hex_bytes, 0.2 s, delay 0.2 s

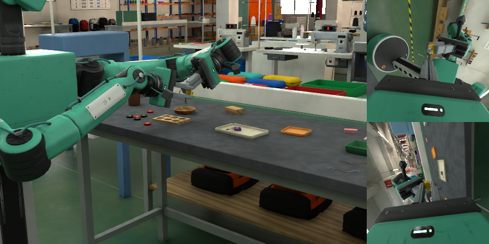R 9 256 1408, 75 27 60, -21 96 -17, 16. L 5 253 1456, -68 49 -54, -39 -87 -30, 2. Camera 458, 0 24 97, 100 1 0

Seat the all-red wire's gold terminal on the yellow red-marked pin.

800800800800800800FF28257FE800800800800FFF
